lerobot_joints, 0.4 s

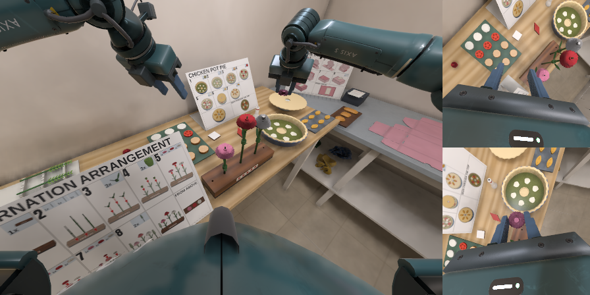R joints 104 33 -95 79 -108 86 72, 628 -223 295, 45 -22 -86, -44 -90 0, 32. L joints 113 45 -89 111 -89 79 46, 488 127 355, 46 -19 -87, -38 -93 0, 51. Torso joints 454. Base. Head 0 46. Camera 110 0 533, 70 0 -72, 0 -100 0
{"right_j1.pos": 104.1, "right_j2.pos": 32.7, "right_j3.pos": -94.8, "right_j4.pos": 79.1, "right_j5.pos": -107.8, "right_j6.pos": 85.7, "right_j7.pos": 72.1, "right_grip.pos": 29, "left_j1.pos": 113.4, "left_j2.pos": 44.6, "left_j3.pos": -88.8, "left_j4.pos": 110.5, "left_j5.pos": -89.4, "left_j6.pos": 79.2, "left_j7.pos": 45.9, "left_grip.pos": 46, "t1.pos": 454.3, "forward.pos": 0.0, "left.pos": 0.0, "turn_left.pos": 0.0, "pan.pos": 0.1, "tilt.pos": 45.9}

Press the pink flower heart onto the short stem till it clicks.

{"right_j1.pos": 104.1, "right_j2.pos": 32.7, "right_j3.pos": -94.8, "right_j4.pos": 78.9, "right_j5.pos": -107.8, "right_j6.pos": 85.7, "right_j7.pos": 72.0, "right_grip.pos": 20, "left_j1.pos": 113.4, "left_j2.pos": 44.5, "left_j3.pos": -88.8, "left_j4.pos": 110.5, "left_j5.pos": -89.4, "left_j6.pos": 79.2, "left_j7.pos": 45.9, "left_grip.pos": 46, "t1.pos": 454.3, "forward.pos": 0.7, "left.pos": 19.2, "turn_left.pos": -2.1, "pan.pos": 0.1, "tilt.pos": 45.9}
